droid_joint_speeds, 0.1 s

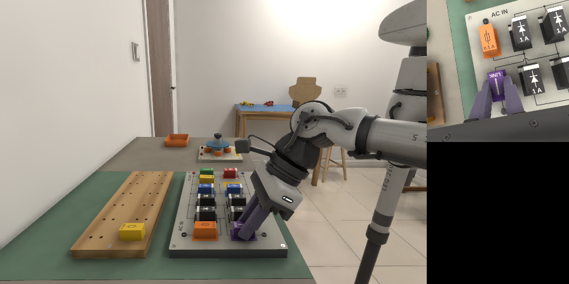R joints -90 97 81 144 102 73 -58, 616 80 39, 48 0 -88, -1 -100 0, 19. Torso joints 521. Base. Camera 690 415 307, -4 -96 -29, -100 3 1

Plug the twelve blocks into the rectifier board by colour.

[0.00, 0.00, 0.00, 0.00, 0.00, 0.00, 0.00, 0.67, 0.000, 0.000, 0.000, 0.00]
